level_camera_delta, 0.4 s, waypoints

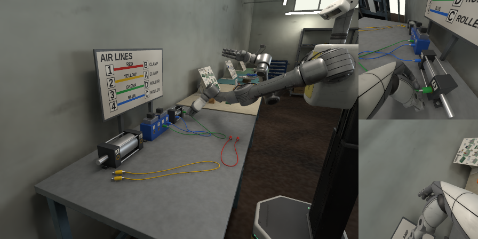R 325 34 1386, -94 -17 -29, -28 -3 96, 104, tips 9 -10 133, 25 112 135, 7 113 135, -11 113 131. L 63 449 1353, -54 73 42, 37 -24 90, 2, tips 18 -38 121, 19 -64 122, 7 -47 74, -11 -45 66. Base. Camera 490, 0 35 94, 100 -1 0

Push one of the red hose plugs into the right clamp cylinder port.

R500500500i500500500r500500500 L510481494500501501510t499507501i498492501m499500506r500501505 B500500500
